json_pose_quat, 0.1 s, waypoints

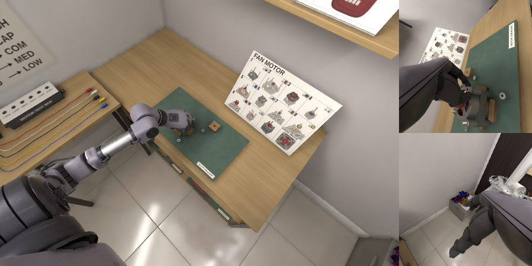R 403 -362 247, 31 13 -94, 39 -92 0, 96, tips 15 -12 123, 26 105 124, 5 106 125, -16 106 122, -40 102 103. L 450 375 103, 35 16 -92, -66 74 -12, 1, tips 13 -35 124, 21 -58 126, 5 -43 71, -11 -40 63, -27 -38 57. Base. Head 43 63. Camera 206 43 834, 33 31 -89, 68 -73 0
{"right": {"position": [0.403, -0.362, 0.247], "rotation": [0.036, -0.966, -0.193, -0.168], "gripper": 0.096, "thumb": [0.015, -0.012, 0.123], "index": [0.026, 0.105, 0.124], "middle": [0.005, 0.106, 0.125], "ring": [-0.016, 0.106, 0.122], "little": [-0.040, 0.102, 0.103]}, "left": {"position": [0.450, 0.375, 0.103], "rotation": [0.195, -0.360, 0.912, 0.011], "gripper": 0.001, "thumb": [0.013, -0.035, 0.124], "index": [0.021, -0.058, 0.126], "middle": [0.005, -0.043, 0.071], "ring": [-0.011, -0.040, 0.063], "little": [-0.027, -0.038, 0.057]}, "base": [0.000, 0.000, 0.000], "head": [0.754, 1.101]}

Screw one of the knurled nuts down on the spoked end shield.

{"right": {"rotation": [0.039, -0.966, -0.192, -0.166]}, "left": {"position": [0.450, 0.376, 0.104], "rotation": [0.189, -0.180, 0.965, -0.028], "gripper": 0.000, "thumb": [0.017, -0.046, 0.121], "index": [0.020, -0.046, 0.121], "middle": [0.005, -0.043, 0.069], "ring": [-0.011, -0.040, 0.060], "little": [-0.027, -0.038, 0.055]}, "base": [0.000, 0.000, 0.001], "head": [0.750, 1.101]}
